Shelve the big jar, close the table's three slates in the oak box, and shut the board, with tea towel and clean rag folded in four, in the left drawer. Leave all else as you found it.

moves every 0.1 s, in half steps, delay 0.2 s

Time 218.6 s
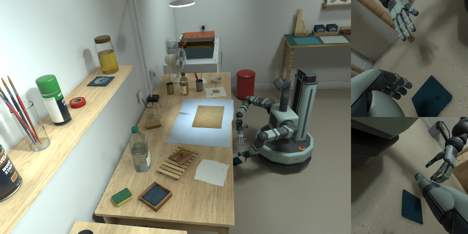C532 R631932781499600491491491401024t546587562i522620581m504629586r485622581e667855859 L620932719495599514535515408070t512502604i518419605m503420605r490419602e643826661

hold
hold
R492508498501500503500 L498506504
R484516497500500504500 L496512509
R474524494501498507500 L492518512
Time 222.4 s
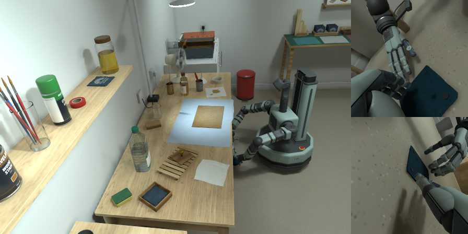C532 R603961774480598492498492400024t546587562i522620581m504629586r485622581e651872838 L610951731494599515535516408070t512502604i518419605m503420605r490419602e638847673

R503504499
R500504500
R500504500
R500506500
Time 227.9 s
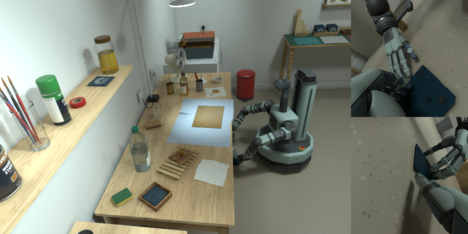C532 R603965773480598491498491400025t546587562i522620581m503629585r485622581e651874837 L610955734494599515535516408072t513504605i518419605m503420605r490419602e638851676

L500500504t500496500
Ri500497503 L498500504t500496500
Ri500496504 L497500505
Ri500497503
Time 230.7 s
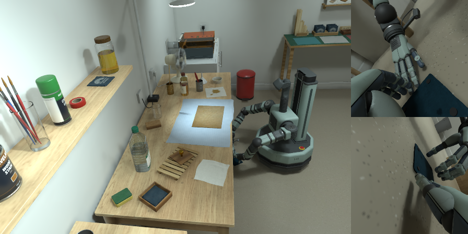C532 R603965773480598491498490401025t546587562i523621581m504629586r485622581e651874837 L610951737492597521535523409069t513501605i518419605m503420605r490419602e638850675

Ri500499500 L500490500504500502500
Ri500499501 L500492500504500502500
Ri500501500 L500492500
L499492502502500501500
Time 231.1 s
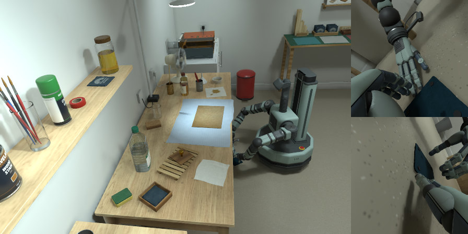C532 R603965773480598491498490401025t546587562i522621580m504629585r485622581e651874837 L609949737491597524534525410070t513502604i518419605m503420605r490419602e639850674

Ri500499502 L499492502504500502500
Ri500498502 L500492500
Ri500497503m501498502
Ri500498502
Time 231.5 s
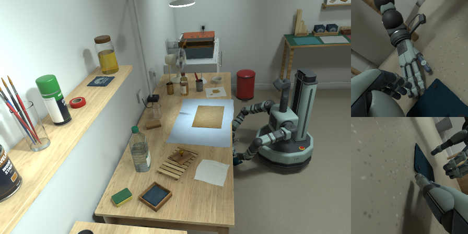C532 R603965773480598491498490400025t546587562i522621581m504629585r485622581e651874837 L609947738490596525534527410070t513502604i518419605m503420605r490419602e639849673

Ri500499501m500498502
Ri500499501
hold
Rm501498502 Lt501500500i500499500
Rm501498503 Lt518493501i501492498m500495500r500499500
Ri501498502 Lt540468494i502480492m500480498r499490498
Lt548445480i503471485m501466492r498476493
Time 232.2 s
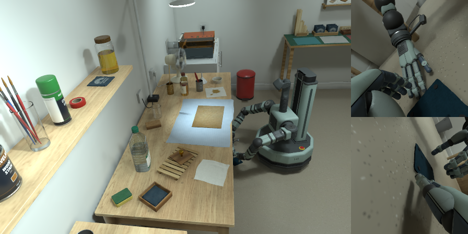C532 R603965773480598491498490400025t546587562i522621581m504629585r485622581e651874837 L609947737490596525534527410070t516501605i518417605m503419605r490419602e639849673

Rm501498502 Lt529430464i503472482m501463485r497468486
Lt500437462m501474486r497474486
Ri500498502 Lt486459474i502491492
Rm500498502 Lt486480486i501494493m500493494r499492493
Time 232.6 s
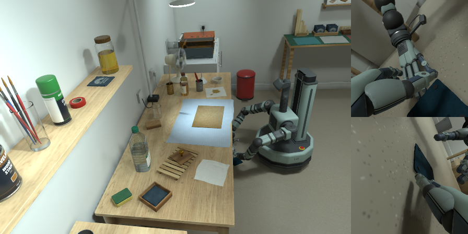C532 R603965773480598491498490401024t546587562i523620581m504629586r485622581e651874837 L609947737490596525534527410038t563434576i521386588m504380593r487388591e639849673

Lt493493495m500495495r499494494
L501498498t494497500
R499500502504500502500 L505496489496500498500
R499498502505500503500m500499502 L510494478491500496500
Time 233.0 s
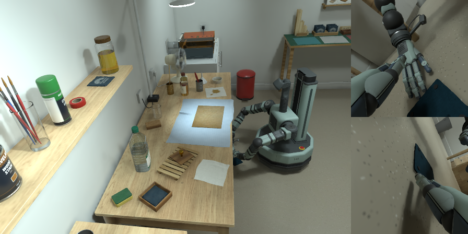C532 R603965773480598491498490401024t546587562i522620581m504629586r485622581e651874837 L609947737490596525534527410025t549414562i522380582m504372587r485379583e639849673

R501496503510500503500 L516494466485500495500t499499499
R502494501510500503500i500498503 L520492459481500493500
R500494500510500503500m500498502 L521492457479500492500
R500494500512500503500 L521492457479500492500
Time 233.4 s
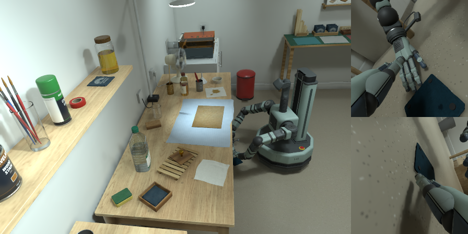C532 R603964773478598495498494400025t546587562i522620581m503629586r485622581e650873837 L613946730494599516535517408024t547413563i522380581m504372586r485378582e638842672

R499494502511500505500m501499501 L522492455479500492500
R499494502509500504500m501499500 L520492454480500490500
R499494502510500503500 L519492456480500490500
R500494500512500503500i500499501 L520492459479500492500e503468504
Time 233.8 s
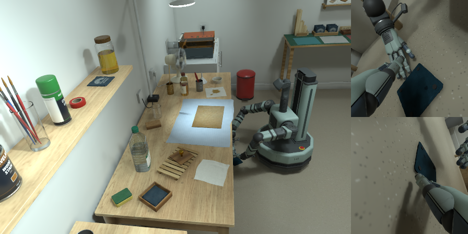C532 R603962774476597501499500400024t546587562i522620582m504629586r485622581e650872838 L617945720500600500536500407024t547413562i522380581m504372586r485378582e638833672

R500494500512500503500m500499501 L521492457479500492500e504470502
R501494503510500503500m500498502 L521496457479500492500
R499494502509500504500 L519502460483500494500
R499494502509500504500 L517514464489500495500
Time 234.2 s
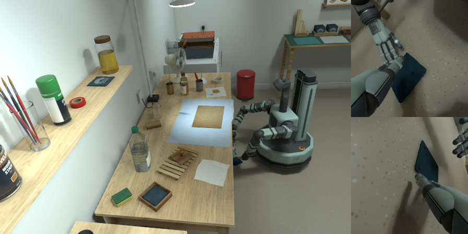C532 R603961774474596507499507400024t546587562i522621581m504628585r485622581e649870837 L622943710506599485535484408024t547413562i522380581m504372586r485378582e639827673

R500494500512500503500m500498502 L513528468495500497500
R500494500510500503500m500498502 L510536474
R500496500507500503500 L509532482
R499498502505500503500 L506522487
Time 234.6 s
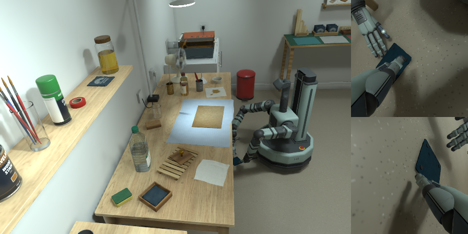C532 R603959774471595513499514401024t546587562i522621581m504628586r485622581e648869837 L625949703508598479535478409024t547413562i522380581m504372586r485378582e639830672

Ri501498502
Rm500499502
hold
Rm500498503
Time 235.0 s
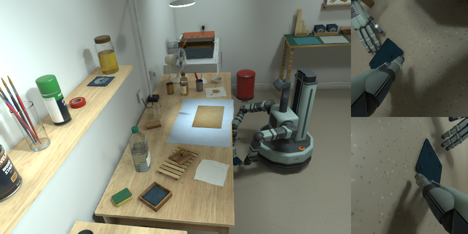C532 R603959774470594515499515401024t546587562i523620581m504628586r485622581e648869837 L625952701508598479535478409024t547413562i522380581m504372586r485378582e639832671

Rm500499501
Rm500500501
hold
L499500502
Rm500498502
Ri500499502m500497503
hold
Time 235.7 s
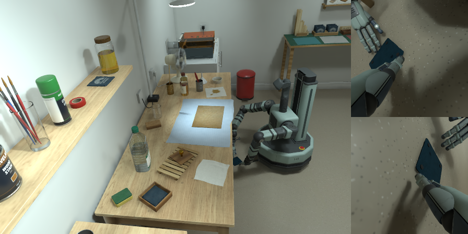C532 R603959774470594515498515401025t546587562i523620581m504629586r485622581e648869837 L625952701508598479535478409024t547413562i522380581m504372586r485378582e639832671

Rm500499500
Rm500500499
L502500501
Ri500499501m500500501 L502502501
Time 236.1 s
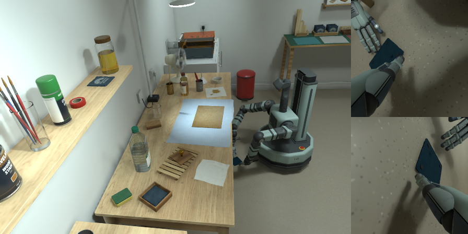C532 R603959774470594515499515401024t546587562i523620582m504628586r485622581e648869837 L625952701508598479535478409024t547413562i522380581m504372586r485378582e639832671

Rm501500500 L500504500
Ri500499500m500499501 L497506501
Ri500499501m501500500 L499506502
Ri501500500m500500501
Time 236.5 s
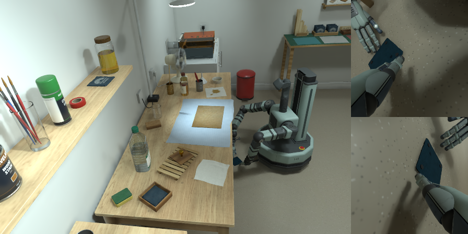C532 R603959774470594515499515401024t546587562i522620582m504629586r485622581e648869837 L625953701508598479535478409024t547413562i522380581m504372586r485378582e639833671

Ri501500499 L500504500
Ri501500499 L500506500
Ri501500499 L499506502
Ri501500498 L499504502
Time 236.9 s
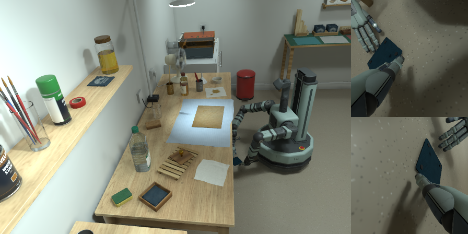C532 R603959774471594515499515401025t546587562i522620582m504629585r485622581e648869837 L625954702508598479535478409024t547413562i522380581m504372586r485378582e638835672

Ri501500498 L500504500
Ri501501497 L500504500
Ri501501496 L500504500
Ri501502495m500499500 L500504500
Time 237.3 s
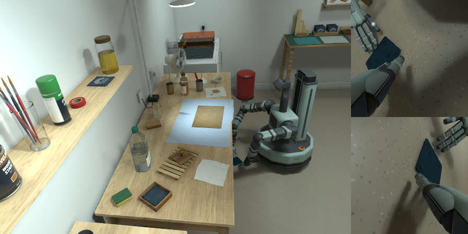C532 R603959774470594515499515401025t546587562i522620582m504629586r485622581e648869837 L625955702508598479535478409024t547413562i522380581m504372586r485378582e638836672

Ri501502495m500499500 L500504500
Ri500501498 L502504501
Ri499499502m501500499 L501504503
R500500500i499497505 L499506502
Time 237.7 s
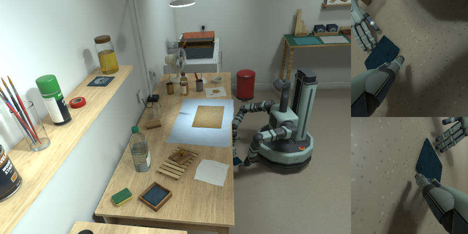C532 R603959774470594515499515401025t546587562i523622577m503629586r485622581e648869837 L625956702508598479535478409024t547413562i522380581m504372586r485378582e638837672

Rm501500498 L500506500
R500498500500500500500m501500498 L500498500
Ri500501500m501500497 L500496500
R500500500i500501500m501501496
